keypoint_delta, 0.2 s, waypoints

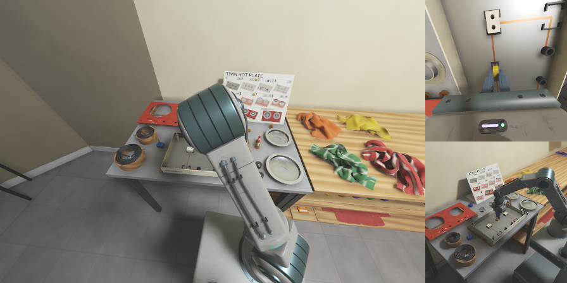R -13 581 477, 1 100 0, -10 0 -100, 11. Base. Camera 633, 0 75 66, 100 0 0

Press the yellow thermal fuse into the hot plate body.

R501512501499500490501500511
